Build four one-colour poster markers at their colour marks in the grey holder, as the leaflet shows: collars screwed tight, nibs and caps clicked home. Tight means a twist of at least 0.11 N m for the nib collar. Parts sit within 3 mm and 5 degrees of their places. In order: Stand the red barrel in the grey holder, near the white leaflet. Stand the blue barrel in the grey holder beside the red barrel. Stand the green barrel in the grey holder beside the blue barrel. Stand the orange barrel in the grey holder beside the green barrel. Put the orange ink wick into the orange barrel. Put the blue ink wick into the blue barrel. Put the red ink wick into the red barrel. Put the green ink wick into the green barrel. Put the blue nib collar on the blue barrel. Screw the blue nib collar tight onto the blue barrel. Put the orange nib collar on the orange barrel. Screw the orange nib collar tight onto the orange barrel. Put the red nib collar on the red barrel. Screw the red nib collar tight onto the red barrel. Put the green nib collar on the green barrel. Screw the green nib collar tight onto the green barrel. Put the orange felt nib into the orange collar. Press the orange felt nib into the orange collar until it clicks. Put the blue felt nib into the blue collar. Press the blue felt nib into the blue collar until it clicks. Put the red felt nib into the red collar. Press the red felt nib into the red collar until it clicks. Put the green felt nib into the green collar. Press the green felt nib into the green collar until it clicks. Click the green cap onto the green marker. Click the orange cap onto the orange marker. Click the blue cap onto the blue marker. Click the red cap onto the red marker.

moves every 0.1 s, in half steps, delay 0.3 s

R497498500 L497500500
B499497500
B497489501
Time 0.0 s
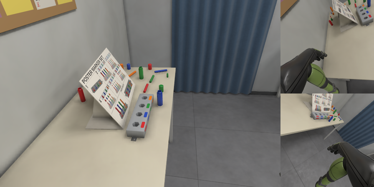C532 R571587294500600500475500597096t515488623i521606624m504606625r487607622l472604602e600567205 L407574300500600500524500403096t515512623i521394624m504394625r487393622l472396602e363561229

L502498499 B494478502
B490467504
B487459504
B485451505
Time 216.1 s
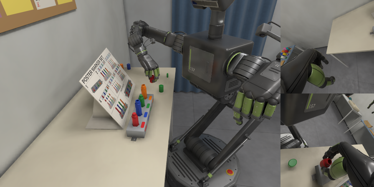C532 R505614469500600501562501422020t515527624i524562626m506563625r490542556l478541551e490566560 L557572337500600500593500536027t515483625i515425625m506456574r490459566l479461559e632577343

R487490394497470500500e476498371
R477492394497468500500e486506371
R468494399497470500500e496512373
R458496402500470500500e507516374
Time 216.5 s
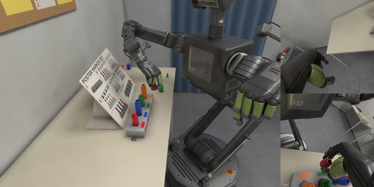C532 R505611445500600501579501439020t515527624i524562625m506563625r489543556l478542551e478560531 L557572336500600500593500536027t515483625i515425625m506456574r490459566l479461559e632577343

R445498413500470500500e517520379
R437500425498472501500e526522387
R431504443498476501500e532522401
R432506463498478501500e535518408
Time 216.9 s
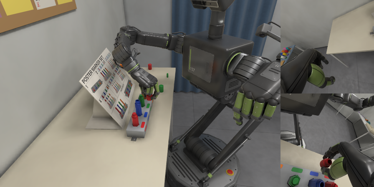C532 R497610422500600501591500459020t515527624i524562625m506563625r489543556l478542551e477562502 L557572336500600500593500536027t515483625i515425625m506456574r490459566l479461559e632577343

R453502482498486501500
R481500495500494503500
hold
hold
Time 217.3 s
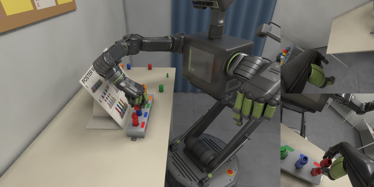C532 R481611408501600500598499479020t515527624i524562625m506563625r489543556l478542551e484568477 L557572336500600500593500536027t515483625i515425625m506456574r490459566l479461559e632577343

hold
hold
hold
R502498506
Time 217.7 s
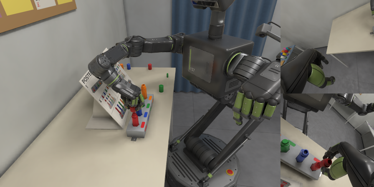C532 R480612408500600500598500481020t515527624i524562625m506563625r489543556l478542551e484568476 L557572336500600500593500536027t515483625i515425625m506456574r490459566l479461559e632577343

hold
hold
R501496504
hold
R501500502
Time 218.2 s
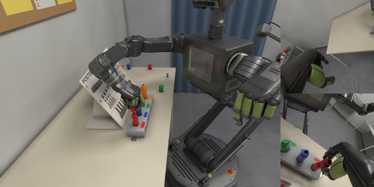C532 R480612409500600500598500481020t515527624i524562625m506563625r489543556l478542551e484568477 L557572336500600500593500536027t515483625i515425625m506456574r490459566l479461559e632577343

R501510502
R503518503502500499500
R503518503
R501516502
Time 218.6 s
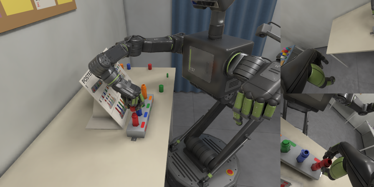C532 R480612409500600500598500481020t515527624i524562625m506563625r489543556l478542551e484568477 L557572336500600500593500536027t515483625i515425625m506456574r490459566l479461559e632577343

R501514502
R501514502
R500516503
R501516504
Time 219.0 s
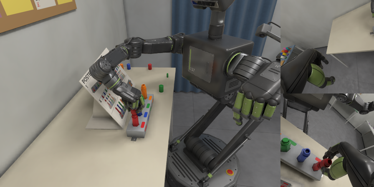C532 R480616409500600501598500481020t515527624i524562625m506563625r489543556l478542551e484570477 L557572336500600500593500536027t515483625i515425625m506456574r490459566l479461559e632577343

hold
R501500502
hold
hold
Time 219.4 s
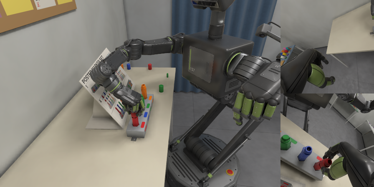C532 R481620409500600501598500481020t515527624i524562625m506563625r489543556l478542551e483572477 L557572336500600500593500536027t515483625i515425625m506456574r490459566l479461559e632577343

R501500504500522500500
R501500504498546501500e474488553
R500500503497572503500
R500500503498592501500e472470594
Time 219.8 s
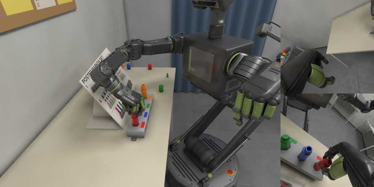C532 R481620409500600501598500481020t515527624i524562625m506563625r489543556l478542551e483572477 L557572336500600500593500536027t515483625i515425625m506456574r490459566l479461559e632577343

R500500503499600498500
R500502503499600498500e496442573
R503502503498596501500
R503502503500590500500
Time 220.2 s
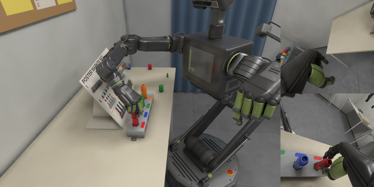C532 R480620409499600500577501436020t515527624i524562625m506563625r489543556l478542551e477568493 L557572336500600500593500536027t515483625i515425625m506456574r490459566l479461559e632577343

R503504503500584500500e554386489
R503506503500580500500
R502508506500576500500t504516496e613372426
R501508507502566499500e624396415
